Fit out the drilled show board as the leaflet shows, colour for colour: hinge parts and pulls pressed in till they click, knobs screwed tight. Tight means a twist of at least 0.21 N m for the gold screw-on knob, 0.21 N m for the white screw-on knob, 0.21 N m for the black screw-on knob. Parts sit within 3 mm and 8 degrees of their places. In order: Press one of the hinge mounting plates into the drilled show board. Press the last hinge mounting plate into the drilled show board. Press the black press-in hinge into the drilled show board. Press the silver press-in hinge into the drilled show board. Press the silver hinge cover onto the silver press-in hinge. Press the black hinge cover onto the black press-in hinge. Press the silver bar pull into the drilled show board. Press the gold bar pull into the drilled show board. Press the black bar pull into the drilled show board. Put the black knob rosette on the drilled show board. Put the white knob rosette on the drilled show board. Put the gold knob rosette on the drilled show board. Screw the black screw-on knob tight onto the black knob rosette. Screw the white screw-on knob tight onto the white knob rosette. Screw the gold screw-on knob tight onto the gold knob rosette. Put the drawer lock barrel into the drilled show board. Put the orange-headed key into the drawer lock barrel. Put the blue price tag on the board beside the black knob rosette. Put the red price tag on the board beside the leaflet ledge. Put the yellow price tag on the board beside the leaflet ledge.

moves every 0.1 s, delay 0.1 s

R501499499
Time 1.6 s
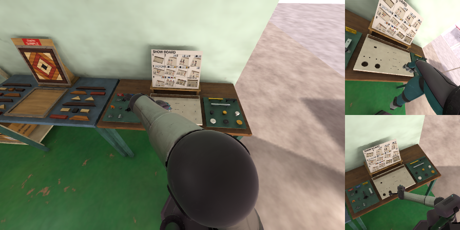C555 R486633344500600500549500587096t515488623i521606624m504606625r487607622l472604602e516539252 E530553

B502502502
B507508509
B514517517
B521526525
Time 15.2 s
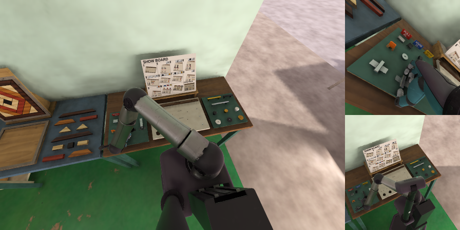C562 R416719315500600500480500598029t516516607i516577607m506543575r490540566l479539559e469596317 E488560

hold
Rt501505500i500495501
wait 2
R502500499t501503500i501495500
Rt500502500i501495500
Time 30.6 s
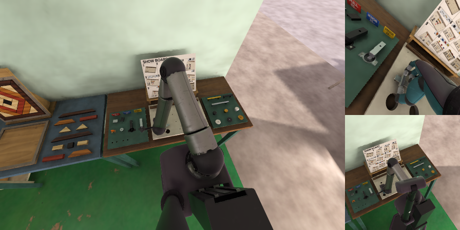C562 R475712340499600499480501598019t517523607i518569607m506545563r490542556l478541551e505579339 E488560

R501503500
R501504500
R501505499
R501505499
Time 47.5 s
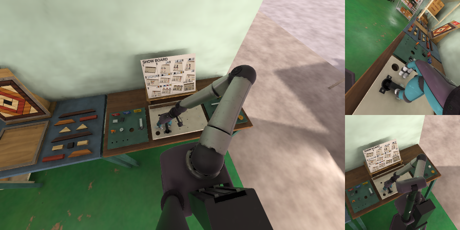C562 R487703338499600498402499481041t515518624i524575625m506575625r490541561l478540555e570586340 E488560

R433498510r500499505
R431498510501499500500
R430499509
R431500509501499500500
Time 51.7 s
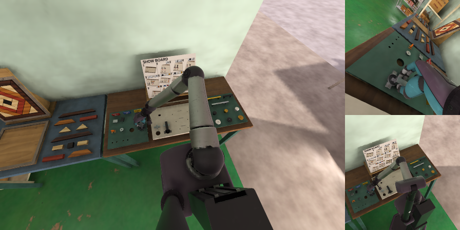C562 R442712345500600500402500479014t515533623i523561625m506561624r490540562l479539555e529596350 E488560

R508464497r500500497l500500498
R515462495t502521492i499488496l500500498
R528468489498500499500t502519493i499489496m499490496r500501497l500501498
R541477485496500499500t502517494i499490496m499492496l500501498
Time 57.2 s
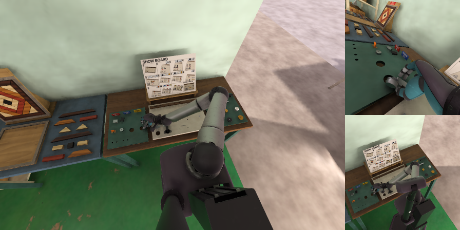C562 R451713346461592495424471559029t515525624i524569626m506569625r490540566l479539560e566625346 E488560

Rt500505500i500494500m500496500
Rt500504500i500494500m500495500
Rt500504500i500494500
Rt500499500i500494500m500495500
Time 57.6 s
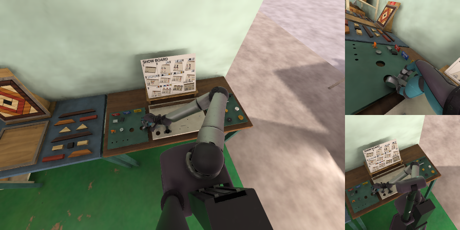C562 R451713346461592495424471559018t515530624i524562626m506563625r490540566l479539560e566625346 E488560

Ri500499499m500495500
Rm500495500
Rt500505499i499495499m500499500
Rt501514497i499492498m500497498r500500498l500501498
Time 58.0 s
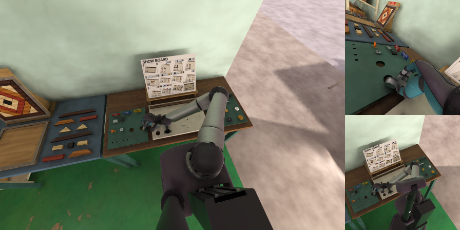C562 R451712346461592495424471559017t515528625i524560625m506559626r490540566l479539560e566625346 E488560

Rt502521494i498488497m500494496r500500497l501500497
Rt502522493i498488496m500491496
Ri498487496m500491496r500500497l501501497
Rm499491496r500500497l501500498
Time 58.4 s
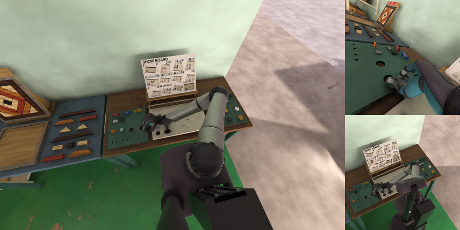C562 R451713346461592495424471559014t515530624i524559626m507559625r490540563l479539557e566625346 E488560

Ri497487495l500500498
Rr500500497l500500498
hold
Rr500501497l500501498
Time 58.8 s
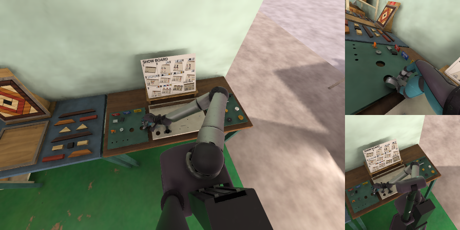C562 R451712346461592495424471559014t515530624i524558626m506559625r490540560l479540554e566625346 E488560

hold
hold
R501498500r500501498l500501499
R500496500
R500492500
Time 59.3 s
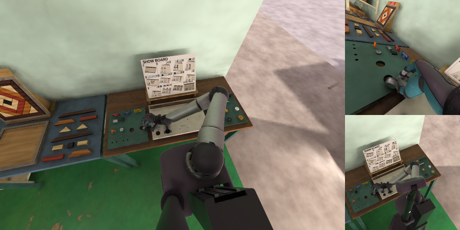C562 R451712346461592495424471559014t514530624i524558626m506559625r490541557l478541552e566625346 E488560

R500487499t503521493r499501499l500501499
R501484499
R501483499
R501483499
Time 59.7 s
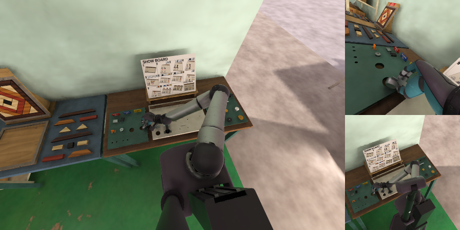C562 R451708346461592495424471559014t514530624i524558626m506559625r490542556l478542551e566621347 E488560

R501484499
R500488499
hold
hold
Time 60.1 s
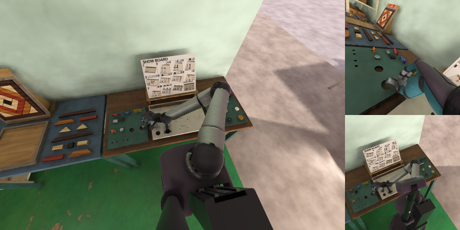C562 R451704346461592495424471559014t514530624i524558626m506559625r490542556l478542551e566617347 E488560

R501498499
hold
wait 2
Re495493502
Re488485505
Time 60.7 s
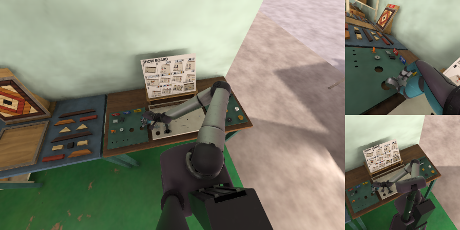C562 R451704346461592495424471559014t514530624i524558626m506559625r490542556l478542551e565616347 E488560

Re480478506
Re477476506
R495500492503502504500e478490506
R488501483507504508500
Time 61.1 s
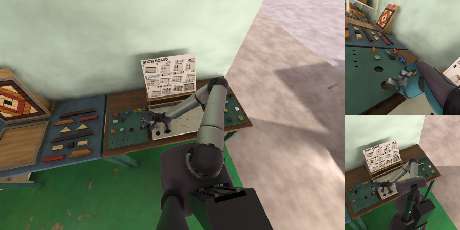C562 R450704346460592496425470559014t514530624i524558626m506559625r490542556l478542551e559610349 E488560

R478503470512506515500
R471504461516507520500
R468504456517508522500
R469504456517509523500
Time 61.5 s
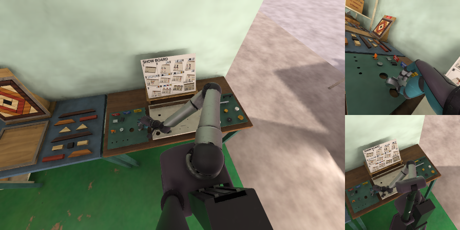C562 R441705336444582512437448557014t514530624i524558626m506559625r490542556l478542551e555629349 E488560

R474504461515508519500
R479505468511506515500e466549488
R483506475507503509500e460524495
R485508479t504521493i498486495m500492497r500501500e459509500
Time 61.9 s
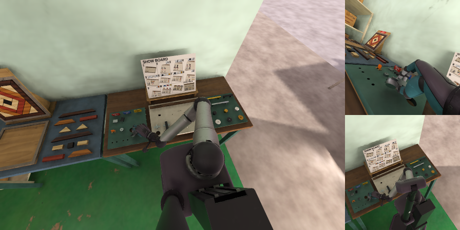C562 R433707326432568527451430553014t514530624i524558626m506559625r490542556l478542551e545648345 E488560

R489509484e466504500
R493508490
R497507494
R499506497
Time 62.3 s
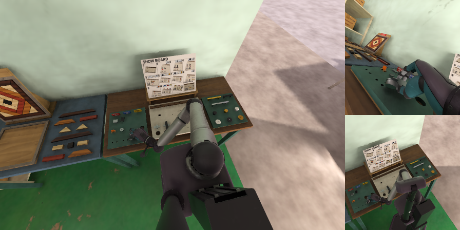C562 R430709322431567528453429552014t515530625i525558626m506559625r490543556l478542551e537649345 E488560

hold
R501503499t500510497i499495499m500495498
Rt500504499i499497499m500499500
Rt499495504i500504502m500500503r500497510l501497509
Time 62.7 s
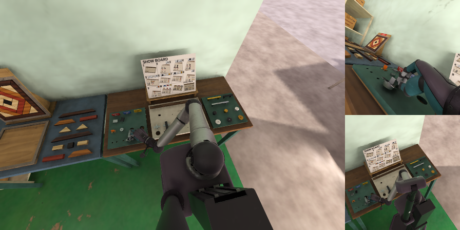C562 R430710322431567528453429552000t516543621i524551625m506552622r490543556l478542551e536649344 E488560

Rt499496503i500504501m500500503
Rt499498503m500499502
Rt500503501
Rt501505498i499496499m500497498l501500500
